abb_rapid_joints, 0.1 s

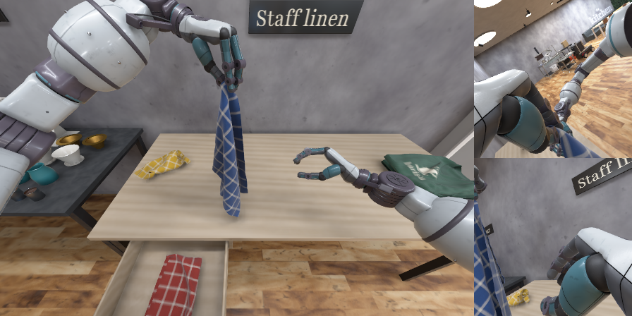R joints 27 69 -18 117 154 -20 -43, 616 -232 1061, 14 89 -44, 84 13 52, 32, tips 21 32 154, 30 84 155, 6 84 155. L joints 108 36 -58 91 137 -83 -50, 624 17 1341, -17 -37 -91, 37 84 -41, 0, tips 20 -49 153, 30 -61 154, 10 -60 154. Torso joints 484. Base. Head 0 40. Camera 198 0 1458, 76 0 -64, 0 -100 0
T_ROB_R: MoveAbsJ [26.6,69.3,-17.9,117.1,154.4,-20.1,-42.5], vmax, fine, tool0;
T_ROB_R: g_MoveTo 31.9;
T_ROB_R: Set_thumb [21.5,31.7,153.6];
T_ROB_R: Set_index [30.0,84.3,154.9];
T_ROB_R: Set_middle [5.7,83.8,154.5];
T_ROB_L: MoveAbsJ [108.4,36.4,-57.9,90.9,137.3,-82.8,-50.0], vmax, fine, tool0;
T_ROB_L: g_MoveTo 0.0;
T_ROB_L: Set_thumb [20.5,-48.7,153.4];
T_ROB_L: Set_index [30.2,-60.8,154.4];
T_ROB_L: Set_middle [10.4,-59.9,153.9];
Set_torso [484.2];
Set_base [0.0,0.0,0.0];
Set_head [0.1,40.1];

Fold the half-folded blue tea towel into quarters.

T_ROB_R: MoveAbsJ [29.5,72.2,-22.7,118.4,152.6,-15.6,-32.5], vmax, fine, tool0;
T_ROB_R: g_MoveTo 32.2;
T_ROB_R: Set_thumb [21.5,31.5,153.6];
T_ROB_L: MoveAbsJ [108.4,33.7,-57.7,87.7,139.2,-88.5,-53.7], vmax, fine, tool0;
T_ROB_L: g_MoveTo 0.4;
T_ROB_L: Set_thumb [26.7,-88.6,133.8];
T_ROB_L: Set_index [27.6,-34.8,141.2];
T_ROB_L: Set_middle [7.2,-48.3,147.7];
Set_base [0.1,0.0,0.0];
Set_head [0.2,40.1];
